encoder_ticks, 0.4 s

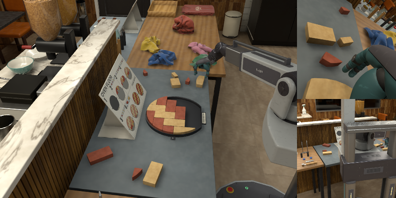R joints 54 78 134 28 -51 -51, 514 -499 869, 0 0 -100, 96 -27 0, 56, tips 15 12 122, 24 83 123, 6 83 123, -9 31 78, -18 32 70. Torso joints 700. Base. Camera 277 969 1745, 31 -75 -59, -93 -37 -2
2659,2933,134,2370,1468,1470,56,15,12,122,24,83,123,6,83,123,-9,31,78,-18,32,70,700,0,0,2048

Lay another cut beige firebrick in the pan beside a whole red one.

2694,2931,172,2443,1391,1301,55,15,12,122,24,82,123,6,83,123,-9,32,77,-17,32,70,700,0,0,2048
